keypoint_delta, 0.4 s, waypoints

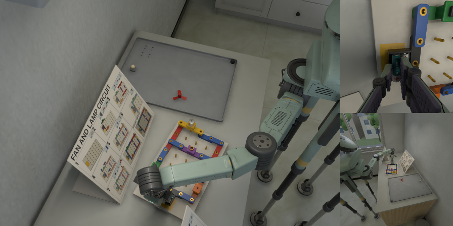R 14 1175 464, 18 97 18, 46 -25 85, 13. Base. Camera 1227, 2 82 58, 100 -3 0

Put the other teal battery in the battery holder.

R499504501502498504498500496 B500500500
